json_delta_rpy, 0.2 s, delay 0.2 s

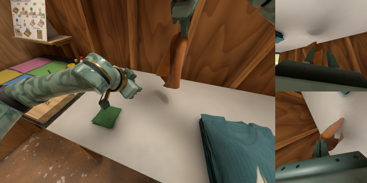R 623 -187 1216, 36 -34 -87, -73 47 -49, 3. L 495 8 1048, 63 -41 -66, 71 64 28, 37. Base. Head 0 43. Camera 179 0 1307, 73 0 -68, 0 -100 0

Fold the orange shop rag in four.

{"right": {"position": {"x": -0.3, "y": 7.8, "z": 1.3}, "rotation": {"roll": 0.0, "pitch": -0.4, "yaw": -2.4}, "grip": 0.00}, "left": {"position": {"x": 2.1, "y": -14.4, "z": 3.8}, "rotation": {"roll": -4.4, "pitch": -1.7, "yaw": 5.2}, "grip": 0.31}}
